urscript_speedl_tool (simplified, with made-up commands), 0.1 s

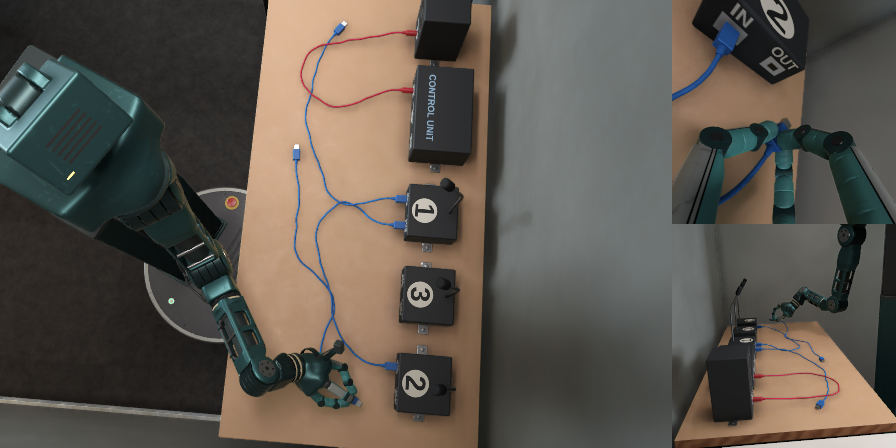R 28 1420 -94, 72 50 -48, -28 -43 -86, 5, tips 0 -16 151, 1 1 144, -14 8 151. Base. Camera 1487, 0 98 21, 100 0 0

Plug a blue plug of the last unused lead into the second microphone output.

speedl(in_tool([0.018, -0.037, 0.034, 0.61, 0.33, -0.41]), a=5)
rq_move(248)
set_thumb([-0.010, 0.010, -0.010])
set_index([-0.010, -0.010, -0.010])
set_middle([0.020, -0.010, -0.020])
set_base([0.000, 0.000, 0.00])
